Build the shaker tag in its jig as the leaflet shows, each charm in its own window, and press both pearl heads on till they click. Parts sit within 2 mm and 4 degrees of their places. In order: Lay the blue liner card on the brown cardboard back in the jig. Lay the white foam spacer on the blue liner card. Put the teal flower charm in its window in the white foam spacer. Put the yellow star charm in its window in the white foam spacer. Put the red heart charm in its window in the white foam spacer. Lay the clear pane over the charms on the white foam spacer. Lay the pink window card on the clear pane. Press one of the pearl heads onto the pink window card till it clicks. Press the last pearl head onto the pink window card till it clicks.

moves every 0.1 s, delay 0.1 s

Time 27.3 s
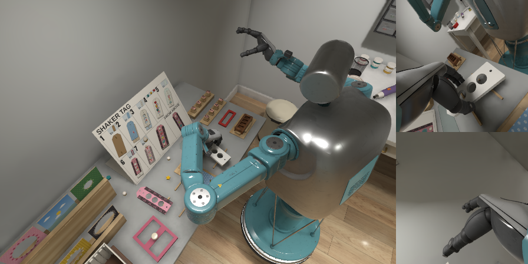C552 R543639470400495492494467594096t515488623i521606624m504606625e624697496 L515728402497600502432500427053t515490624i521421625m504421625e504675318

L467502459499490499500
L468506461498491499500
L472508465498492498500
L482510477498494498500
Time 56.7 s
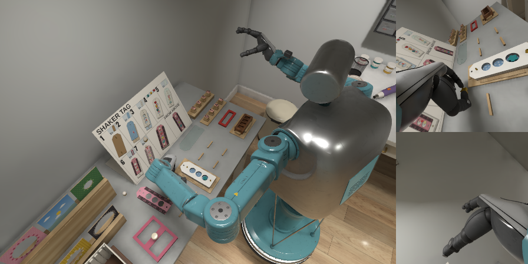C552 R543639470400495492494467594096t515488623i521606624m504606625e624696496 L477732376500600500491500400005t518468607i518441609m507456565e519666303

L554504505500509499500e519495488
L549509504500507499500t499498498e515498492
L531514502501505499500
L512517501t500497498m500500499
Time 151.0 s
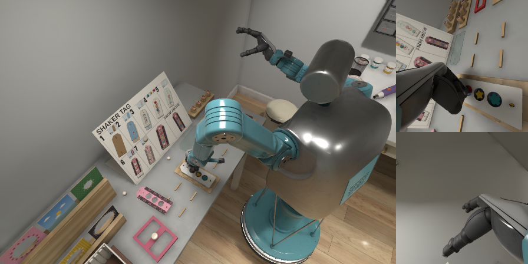C552 R543639470400495492494467594096t515488623i521606624m504606625e624696496 L494736381489597478533483407000t521456580i517454624m506457574e517618348

L500499500i499495502
L500498500
L499497501i499495501
L499497503i499498501
L499497504i500502500
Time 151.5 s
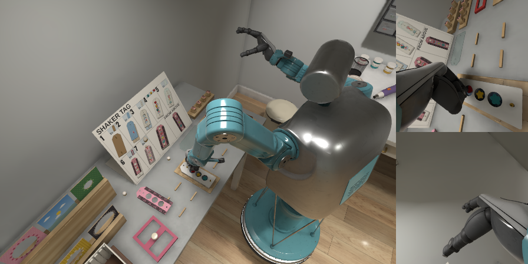C552 R543639470400495492494467594096t515488623i521606624m504606625e624696496 L494736381489597478533483407000t521456580i517449625m506457574e518617348

L500498503i501504499
L500499502i501504499
hold
hold
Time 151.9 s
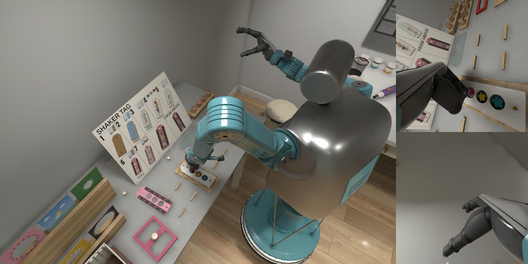C552 R543639470400495492494467594096t515488623i521606624m504606625e624696496 L494735383490597478533483407000t521456580i518453624m506457574e519617349

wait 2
L500502500
L500504500
L500504500
L501503500
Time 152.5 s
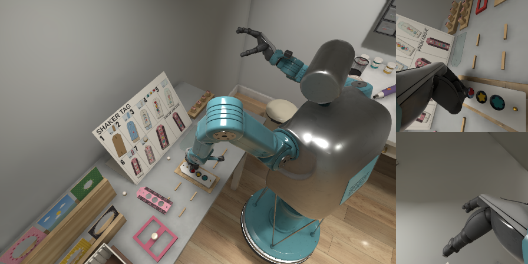C552 R543639470400495492494467594096t515488623i521606624m504606625e624696496 L494735383489597478533483407000t521456580i518453624m506457574e518617349

hold
L500501499
hold
L500500499
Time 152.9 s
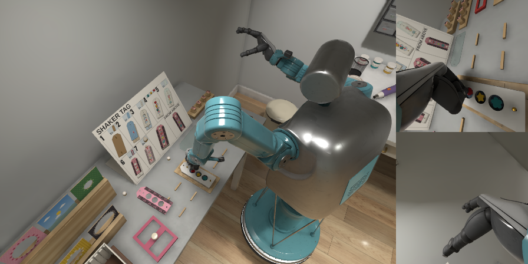C552 R543639470400495492494467594096t515488623i521606624m504606625e624696496 L494736383490597478533483407000t521456580i518453624m506457574e517618350

L500500499
hold
L499500499
hold
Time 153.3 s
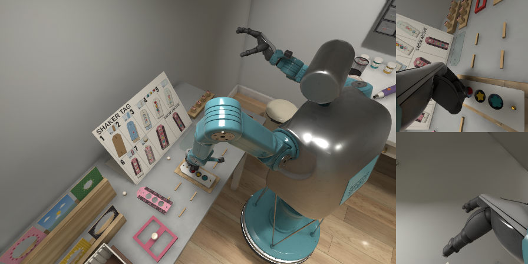C552 R543639470400495492494467594096t515488623i521606624m504606625e624696496 L494736382489597478533483407000t521456580i518453624m506457574e517618349

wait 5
L500500499
hold
hold
hold
hold
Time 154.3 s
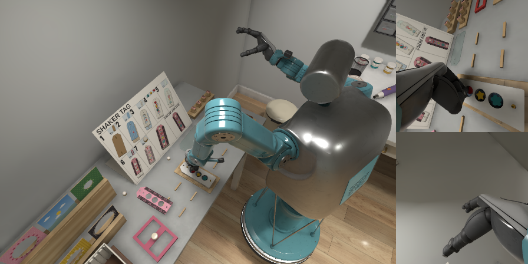C552 R543639470400495492494467594096t515488623i521606624m504606625e624696496 L494736382489597478533483407000t521456580i518453624m506457574e517618349

hold
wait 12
L499500500
L499500501
L500498502
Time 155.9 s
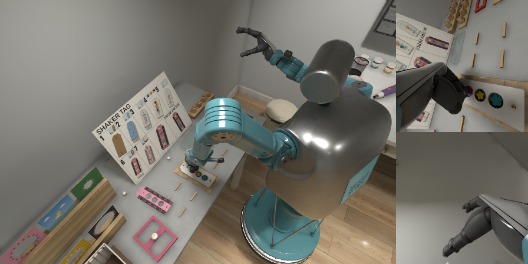C552 R543639470400495492494467594096t515488623i521606624m504606625e624696496 L494736382489597478533483407000t521456580i518453624m506457574e517618348

L500497502
L500496501
L500496501
hold
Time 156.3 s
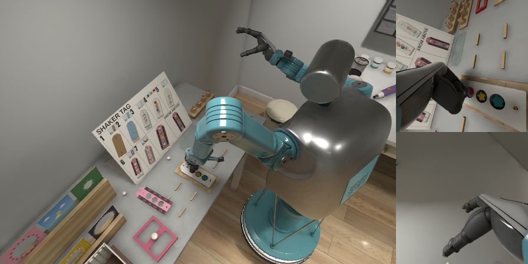C552 R543639470400495492494467594096t515488623i521606624m504606625e624696496 L494735383489597478533483407000t521456580i518453624m506457574e518617349

hold
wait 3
L500501499
L500503498
L499504498
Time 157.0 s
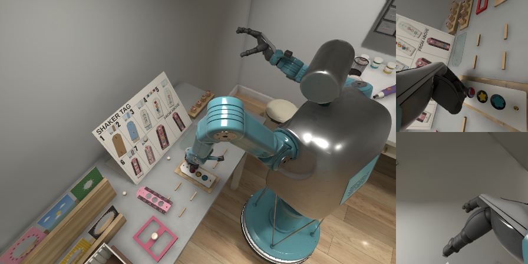C552 R543639470400495492494467594096t515488623i521606624m504606625e624696496 L494735383489597478533483407000t521456580i518453624m506457574e519617348

L499503499
L500502500
L501501500
L501501499
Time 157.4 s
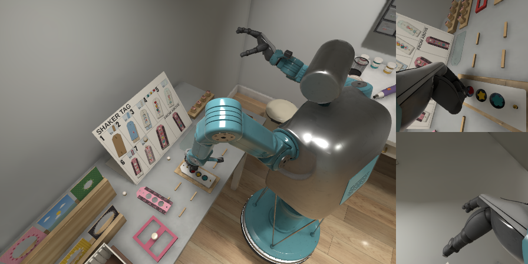C552 R543639470400495492494467594096t515488623i521606624m504606625e624696496 L494736382489597478533483407000t521456580i518453624m506457574e517618349

L501500499
L501500499
hold
L501500500
